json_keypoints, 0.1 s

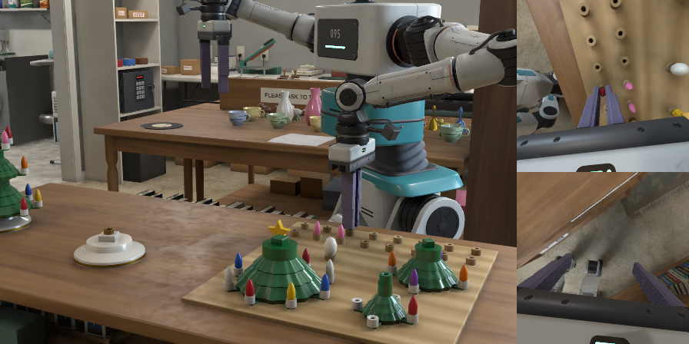R 404 -176 1032, 0 0 -100, 0 -100 0, 128. L 288 337 798, 0 0 -100, 80 59 0, 12. Base. Camera 955 1465 1203, -37 -90 -23, -92 38 0
{"right": {"points": [404.2, -176.2, 1152.2, 404.3, -102.0, 1032.3, 404.1, -250.0, 1032.1]}, "left": {"points": [288.7, 337.2, 917.7, 301.0, 346.8, 797.6, 275.4, 327.9, 797.7]}, "base": [0.0, 0.0, 0.000]}

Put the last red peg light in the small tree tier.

{"right": {"points": [404.2, -176.2, 1152.3, 404.2, -102.1, 1032.4, 404.0, -250.1, 1032.2]}, "left": {"points": [291.0, 343.5, 938.6, 301.6, 351.9, 818.6, 279.1, 335.3, 818.7]}, "base": [-0.1, 0.0, 0.000]}
